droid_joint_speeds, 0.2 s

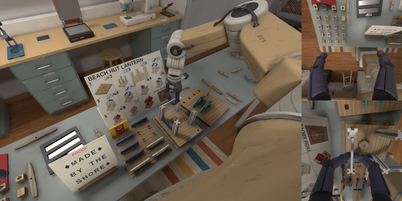R joints 96 49 -125 82 -61 9 -52, 396 -432 127, -3 0 -100, -100 8 3, 0, tips 0 -8 145, 0 8 145. L joints 121 32 -102 116 -83 25 -97, 345 222 345, 0 0 -100, 0 -100 0, 126, tips 0 75 146, 0 -74 147. Torso joints 608. Base. Head -38 48. Camera 78 -49 680, 52 -41 -75, -62 -79 0

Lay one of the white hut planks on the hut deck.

[-0.34, -0.13, -0.01, -0.27, 0.27, -0.04, -0.06, 1.00, 0.000, 0.000, 0.000, 0.000, 0.000, 0.000, 0.00, 0.00, 0.00, 0.00, 0.00, 0.00, 0.00, 0.00, 0.000, 0.000, 0.000, 0.000, 0.000, 0.000, 0.000, 0.000, 0.000, 0.00, 0.00, 0.00]
